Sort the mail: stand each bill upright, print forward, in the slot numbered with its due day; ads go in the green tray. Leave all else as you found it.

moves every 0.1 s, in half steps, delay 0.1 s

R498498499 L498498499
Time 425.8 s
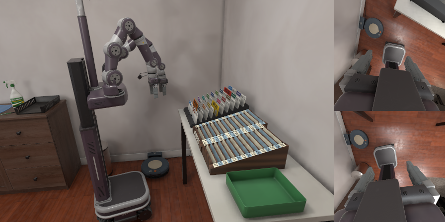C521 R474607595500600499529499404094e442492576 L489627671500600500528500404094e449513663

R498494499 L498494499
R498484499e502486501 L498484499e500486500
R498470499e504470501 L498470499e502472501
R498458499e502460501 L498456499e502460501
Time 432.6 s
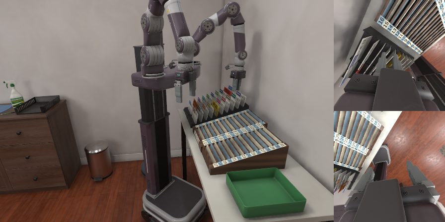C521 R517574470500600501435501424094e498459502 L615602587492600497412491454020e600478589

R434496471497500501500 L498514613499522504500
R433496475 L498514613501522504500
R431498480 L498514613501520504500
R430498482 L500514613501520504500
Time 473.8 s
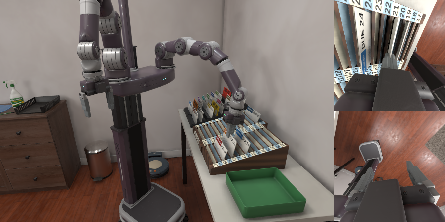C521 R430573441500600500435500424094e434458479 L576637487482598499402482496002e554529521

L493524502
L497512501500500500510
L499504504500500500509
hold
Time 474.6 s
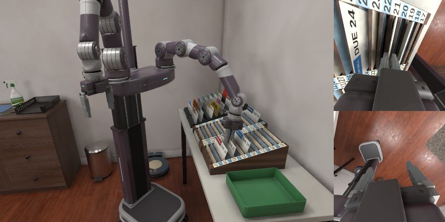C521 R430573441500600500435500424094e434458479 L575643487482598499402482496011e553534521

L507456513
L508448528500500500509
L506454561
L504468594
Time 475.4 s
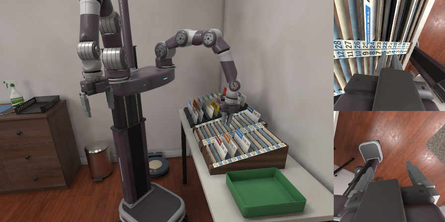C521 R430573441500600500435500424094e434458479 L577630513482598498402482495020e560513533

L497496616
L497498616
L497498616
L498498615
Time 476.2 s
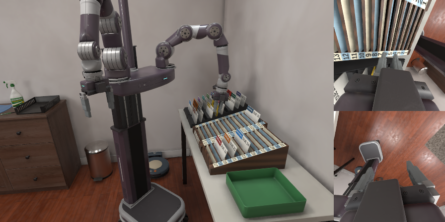C521 R430573441500600500435500424094e434458479 L578629561482598498402482495020e570506564

L498498615
L498498615
L498498615
L499498615
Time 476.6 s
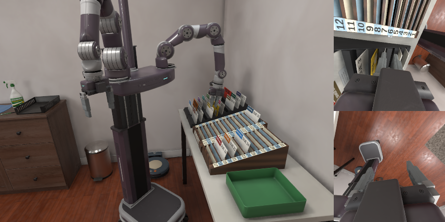C521 R430573441500600500435500424094e434458479 L577629585482598498402482496020e571505583

L499498615
L499498615
L498498613
L499498615
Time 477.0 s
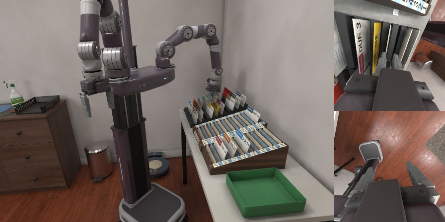C521 R430573441500600500435500424094e434458479 L577628610482598498402482495020e568506602

L499498615
L499500615
L499502615
L498502613
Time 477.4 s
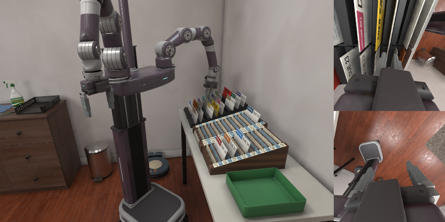C521 R430573441500600500435500424094e434458479 L577628634482598498402482495020e562509617

L498506600
L497512583
L495514555
L496514532
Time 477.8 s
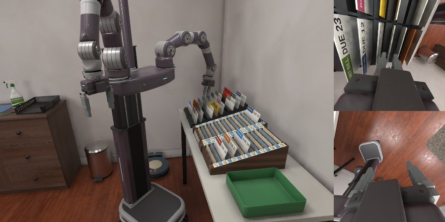C521 R430573441500600500435500424094e434458479 L577630653482598498402481495020e558516628

hold
L499502502
hold
hold
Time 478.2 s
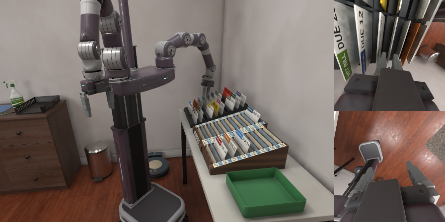C521 R430573441500600500435499424094e434458479 L577632656482598498402482495020e557519630

L494514498
L490528497
L489534496
L490532497
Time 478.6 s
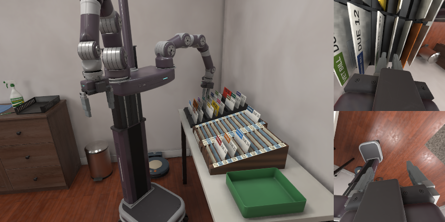C521 R430573441500600500435500424094e434458479 L576636656482598499402482495020e557522630

L492522498
L496510499
L498502499
hold
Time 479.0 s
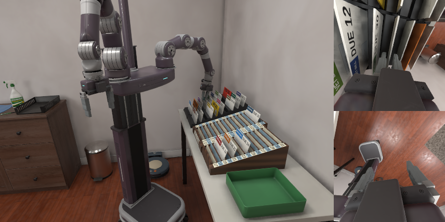C521 R430573441500600500435499424094e434458479 L575640656482598499402482495020e557526631

L499498497500500500480
hold
hold
L498498499
L498496499
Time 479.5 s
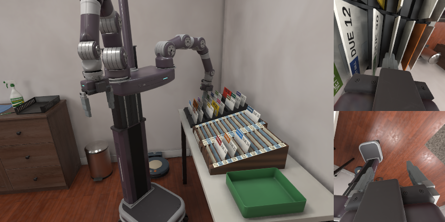C521 R430573441500600500435499424094e434458479 L575640655481598499402481495002e557526631

L501484498
L504466499
L511436499
L515412498
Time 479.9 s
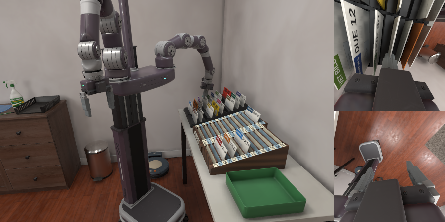C521 R430573441499600500435499424094e434458479 L575636656482598499402482495002e557523630

L519394500
L520388496
L517398478
L516416457
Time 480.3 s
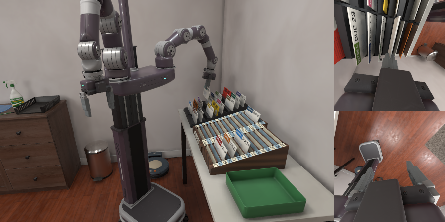C521 R430573441499600500435499424094e434458479 L580614655482598499402482495002e556507627

L511450426
L505482399
L501504385
L499512382
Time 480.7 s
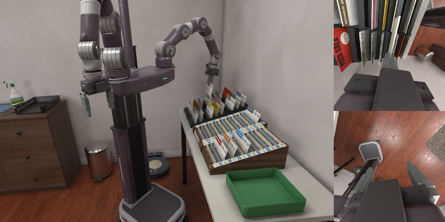C521 R430573441499600500435499424094e434458479 L582606638482598499402482495002e556495618

L497514382
L497514382
L497514382
L497514382
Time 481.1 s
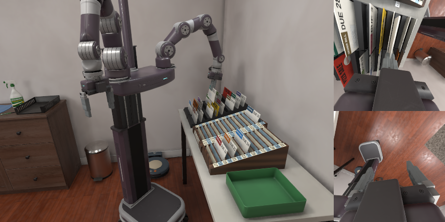C521 R430573441499600500435499424094e434458479 L582609614482598499402482495002e561492604

L497514382
L499514384
L501514385
L499514382
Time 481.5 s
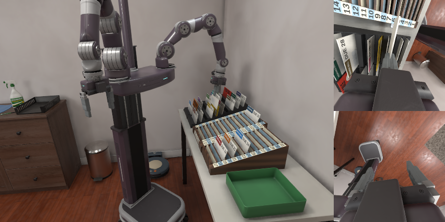C521 R430573441499600500435499424094e434458479 L582612589482598500402482495002e565492588

L497516384
L497520384
L497526388
L496534392
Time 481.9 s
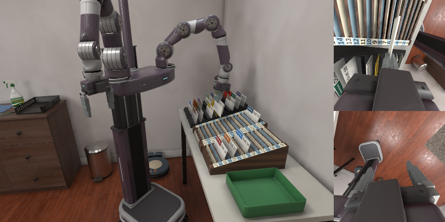C521 R430573441499600500435499424094e434458479 L582616564482598500402482495002e566495571

L495544410498500499500
L491550434
L491542463
L494530486
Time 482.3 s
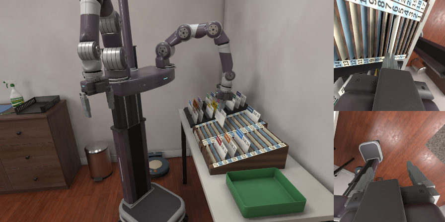C521 R430573440499600500435500424094e434458479 L580626547481598500402481496002e567503557

L497516497
L498506499500500500500
hold
hold
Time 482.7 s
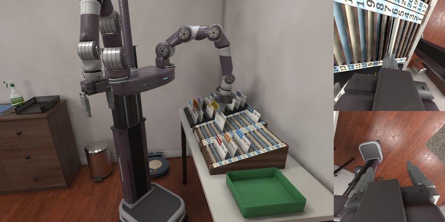C521 R430573441500600500435500424094e434458479 L580629546481598499402481495002e568507555

L497508501
L495518503498500499500
L493532502
L491540501
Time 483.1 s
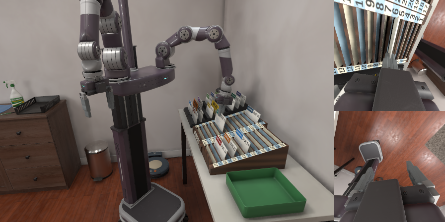C521 R430573441500600500435500424094e434458479 L580632546481598498402481496002e568509555

Re499500502 L489542501e513536492
L491538501
L493526502
L496510501501500498510
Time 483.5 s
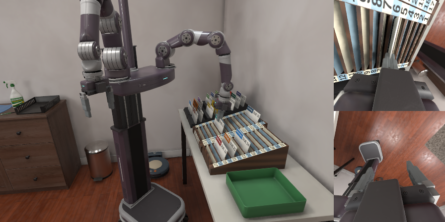C521 R430573441500600500435500424094e434459479 L578641546481598498402481496002e571517554

L497502501501500498509
hold
hold
L500496500
L500486500
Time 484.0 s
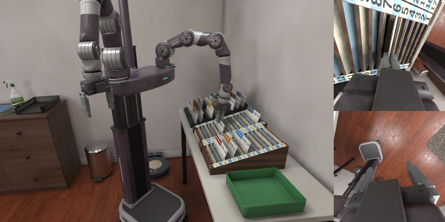C521 R430573441500600500435500424094e434459479 L578642546482598499402482495011e571518553

L501474503
L505460510
L507450519
L506454548
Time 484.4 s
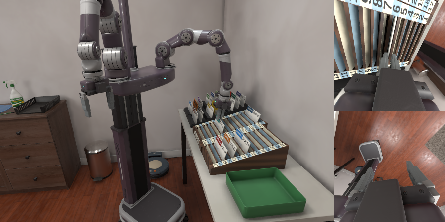C521 R430573441499600500435500424094e434459479 L579637546482598499402482495011e570513554

L505466579499500502509
L501480597
L499488604
L497494608
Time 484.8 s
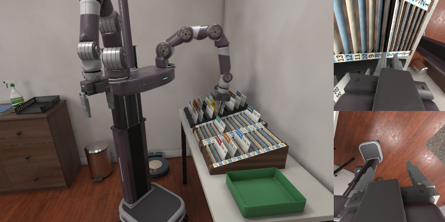C521 R430573441500600500435500424094e434459479 L580629560482598498402482495020e571506566

L498496606
L498496606
L497498608
L496500606
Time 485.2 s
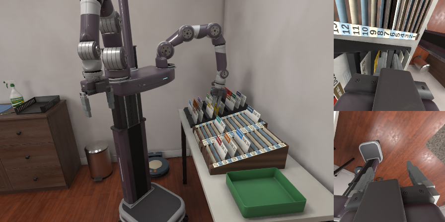C521 R430573441500600500435500424094e434459479 L580628583481598498402481495020e571505583

L495504601
L497508589
L496512574
L496514547
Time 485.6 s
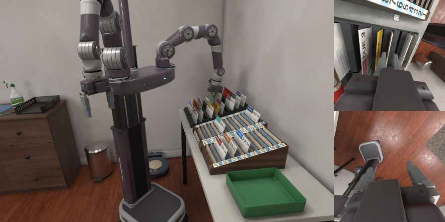C521 R430573441500600500435500424094e434459479 L580629604481598498402481495020e569507599

L497512524
L497508510
L499502504503500499500
hold
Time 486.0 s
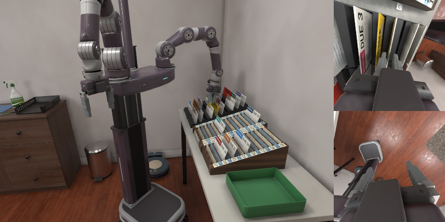C521 R430573441500600500435500424094e434459479 L579632611481598498402481495020e568510604

L498498499
hold
hold
L494514498
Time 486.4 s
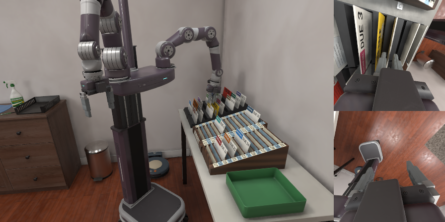C521 R430573441499600500435500424094e434459479 L579632611482598499402482495020e568509604

L492528498
L490534499
L492532500
L492522500
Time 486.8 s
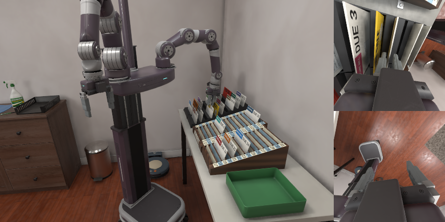C521 R430573441500600500435500424094e434459479 L578638611481598499402481495020e569514605

L496510499
hold
L498500499
L498498499500500500480
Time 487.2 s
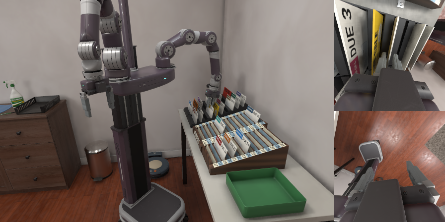C521 R430573441499600500435500424094e434459479 L577640611482598499402482495020e569517605

hold
hold
hold
L500496500
L502486501
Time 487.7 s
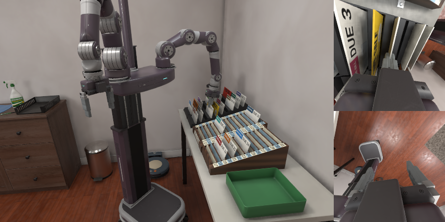C521 R430573441499600500435500424094e434459479 L577640611481598499402481495002e569517605

L504470501
L506446500
L510428495
L506428473
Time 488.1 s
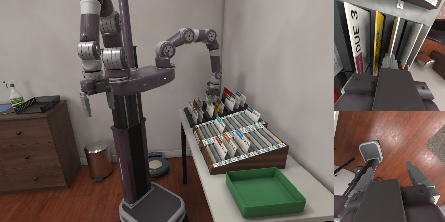C521 R430573441499600500435499424094e434459479 L578634611482598499402482495002e569511604

L498438447
L490456419
L485472401
L480486391
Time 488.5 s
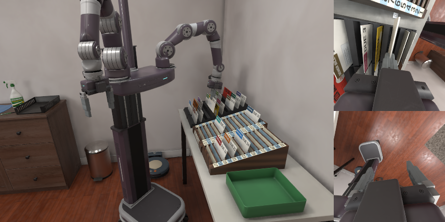C521 R430573441499600500435499424094e434459479 L579621601482598500402482495002e567499596

L476496390
L475500392
L477500392
L477500392
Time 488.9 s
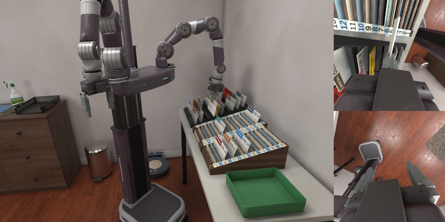C521 R430573441499600500435499424094e434459479 L575620578482598500402482495002e567496578

L478502390
L478502390
L477502392
L477502392
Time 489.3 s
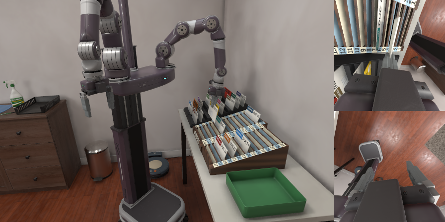C521 R430573441499600500435499424094e434459479 L570620555482598500402482495002e565496560

L477502392
L478502390
L478502390
L479502393
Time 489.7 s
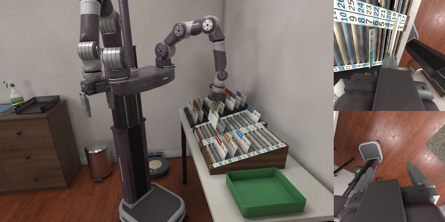C521 R430573441499600500435499424094e434459479 L566621531482598500402482495002e558498543

L480502391
L477506392
L477512392
L476524396
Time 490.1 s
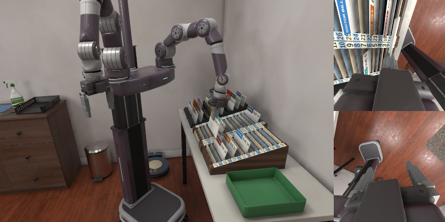C521 R430573441499600500435500424094e434459479 L561621508482598500402482495002e551501529

L474538404
L475550427
L479556454
L486546477
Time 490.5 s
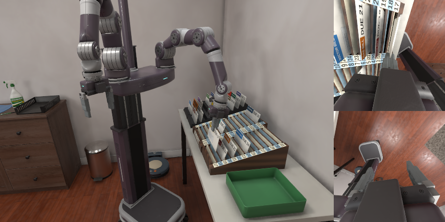C521 R430573440500600500435500424094e434459479 L556629489481598500402482495002e545512518

L492530493
L497514501
hold
hold
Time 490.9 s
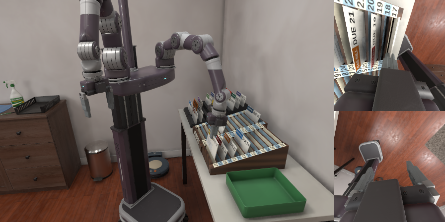C521 R430573441500600500435500424094e434458479 L554636485481598499402481495002e544519515

hold
hold
hold
L501500504
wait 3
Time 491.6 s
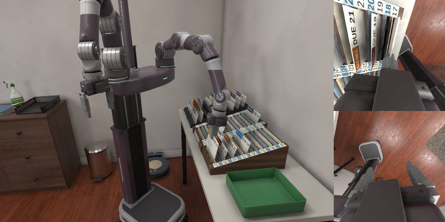C521 R430573441500600500435500424094e434459479 L554636485481598499402481495002e544520515

L499508504
L497518503
L493532502
L491544501
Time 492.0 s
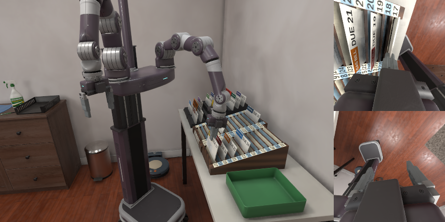C521 R430573441500600500435500424094e434459479 L554639485481598499402481495002e544522515

L491544501
L493538502
L495524503
L497512503498500499510
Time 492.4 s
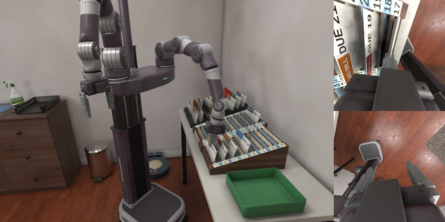C521 R430573440500600500435500424094e434459479 L552648485481598499402481495002e544530514

L497504503498500499509
L499500502
hold
L501496503
L501484503
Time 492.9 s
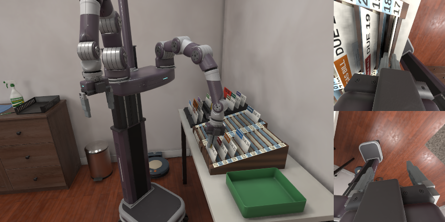C521 R430573441500600500435500424094e434459479 L552649485482598498402482495011e543532514

L505468504
L510448514
L514434529500500500509
L517438560
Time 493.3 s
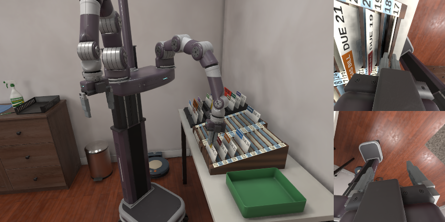C521 R430573440500600500435500424094e434459479 L553643486482598498402482495011e544525515

L515454591502500501500
Re499500502 L514472609e536450545
Re499500502 L511484617e541462549
L509492618
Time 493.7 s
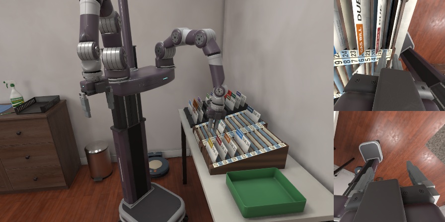C521 R430573441500600500435500424094e434459479 L556633502482598498402482495020e550512523

L509496618
L506498619
L503498618
L500498620
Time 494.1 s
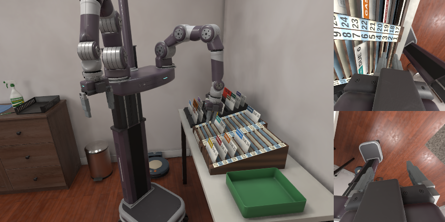C521 R430573441500600500435500424094e434459479 L559632526482598497402482495020e558507537

L500498620
L498500619
L496502618
L493502617
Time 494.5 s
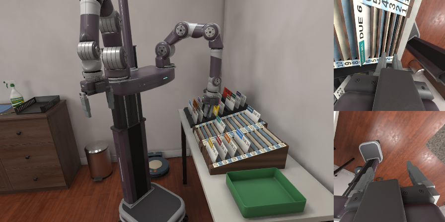C521 R430573441500600500435500424094e434459479 L560632551482598497402482495020e564506555

L491502615
L491502602
L492502592
L490504591e512504588
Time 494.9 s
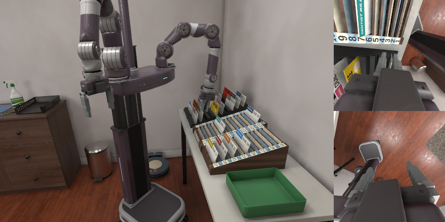C521 R430573441500600500435500424094e434459479 L560632575482598497402482495020e568506577

Re499498497 L486506598e481508593
L482506603
L489502610
L487504613502500501500
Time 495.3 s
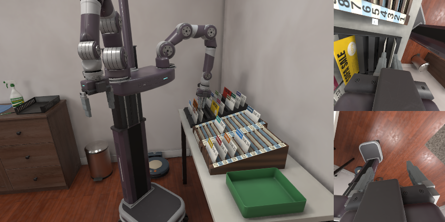C521 R430573441500600500435500424094e434458479 L557633596482598498402482495020e566507597

L489504614
L489506616
L485506615
L483506614
